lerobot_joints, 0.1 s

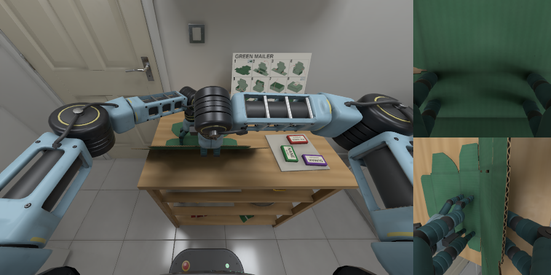R joints 96 22 -84 117 -110 97 92, 437 -12 158, 47 0 -88, -88 0 -47, 39, tips 19 -28 132, 19 27 131, -19 28 131, -19 -28 131. L joints 92 10 -106 58 -80 78 -43, 571 55 15, 0 0 -100, 0 -100 0, 104, tips 18 60 131, 19 -60 131, -19 -60 131, -19 60 131. Torso joints 664. Base. Head 0 47. Camera 132 -1 504, 68 0 -73, 0 -100 0
{"right_j1.pos": 95.7, "right_j2.pos": 22.5, "right_j3.pos": -83.7, "right_j4.pos": 117.2, "right_j5.pos": -109.6, "right_j6.pos": 97.1, "right_j7.pos": 92.4, "right_grip.pos": 35, "right_thumb_x.pos": 19.1, "right_thumb_y.pos": -27.7, "right_thumb_z.pos": 131.5, "right_index_x.pos": 18.6, "right_index_y.pos": 27.4, "right_index_z.pos": 130.8, "right_middle_x.pos": -18.6, "right_middle_y.pos": 27.5, "right_middle_z.pos": 130.9, "right_ring_x.pos": -18.6, "right_ring_y.pos": -27.9, "right_ring_z.pos": 131.1, "left_j1.pos": 92.4, "left_j2.pos": 9.6, "left_j3.pos": -106.3, "left_j4.pos": 58.1, "left_j5.pos": -79.6, "left_j6.pos": 77.6, "left_j7.pos": -42.9, "left_grip.pos": 93, "left_thumb_x.pos": 18.3, "left_thumb_y.pos": 60.2, "left_thumb_z.pos": 131.3, "left_index_x.pos": 18.6, "left_index_y.pos": -59.9, "left_index_z.pos": 130.9, "left_middle_x.pos": -18.6, "left_middle_y.pos": -60.3, "left_middle_z.pos": 130.9, "left_ring_x.pos": -18.6, "left_ring_y.pos": 60.2, "left_ring_z.pos": 130.9, "t1.pos": 663.9, "forward.pos": 0.0, "left.pos": 0.0, "turn_left.pos": 0.0, "pan.pos": -0.1, "tilt.pos": 47.0}

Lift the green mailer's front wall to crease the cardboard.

{"right_j1.pos": 97.2, "right_j2.pos": 21.8, "right_j3.pos": -82.2, "right_j4.pos": 110.0, "right_j5.pos": -108.6, "right_j6.pos": 96.2, "right_j7.pos": 85.9, "right_grip.pos": 33, "right_thumb_x.pos": 19.1, "right_thumb_y.pos": -27.7, "right_thumb_z.pos": 131.5, "right_index_x.pos": 18.6, "right_index_y.pos": 25.6, "right_index_z.pos": 130.1, "right_middle_x.pos": -18.6, "right_middle_y.pos": 25.9, "right_middle_z.pos": 130.4, "right_ring_x.pos": -18.6, "right_ring_y.pos": -28.5, "right_ring_z.pos": 131.4, "left_j1.pos": 91.9, "left_j2.pos": 9.7, "left_j3.pos": -106.5, "left_j4.pos": 58.1, "left_j5.pos": -79.8, "left_j6.pos": 77.1, "left_j7.pos": -43.4, "left_grip.pos": 91, "left_thumb_x.pos": 17.7, "left_thumb_y.pos": 58.9, "left_thumb_z.pos": 132.0, "left_index_x.pos": 18.6, "left_index_y.pos": -58.4, "left_index_z.pos": 131.2, "left_middle_x.pos": -18.6, "left_middle_y.pos": -58.5, "left_middle_z.pos": 131.2, "left_ring_x.pos": -18.6, "left_ring_y.pos": 57.5, "left_ring_z.pos": 131.3, "t1.pos": 663.5, "forward.pos": 0.0, "left.pos": 0.0, "turn_left.pos": 0.0, "pan.pos": 0.0, "tilt.pos": 47.0}
